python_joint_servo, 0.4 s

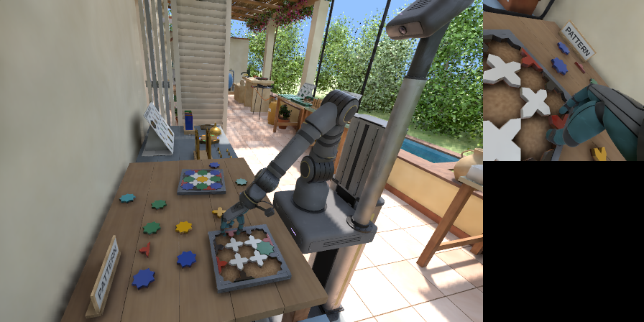R joints -91 14 -71 139 -41 4 66, 414 114 28, 0 -1 -100, 100 -1 0, 20, tips 13 17 105, 13 62 106, 5 36 62. Torso joints 526. Base. Camera 555 651 561, -25 -87 -43, -97 25 7
arm.servo_j([-1.596, 0.238, -1.237, 2.417, -0.711, 0.068, 1.144])
arm.gripper.move(0.020)
arm.move_thumb(0.013, 0.017, 0.105)
arm.move_index(0.013, 0.062, 0.106)
arm.move_middle(0.005, 0.036, 0.062)
torso.move(0.526)
base.move(0.000, 0.000, 0.000)

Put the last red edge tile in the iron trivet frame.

arm.servo_j([-1.220, 0.118, -0.906, 2.319, -0.535, 0.142, 0.710])
arm.move_middle(0.005, 0.037, 0.061)
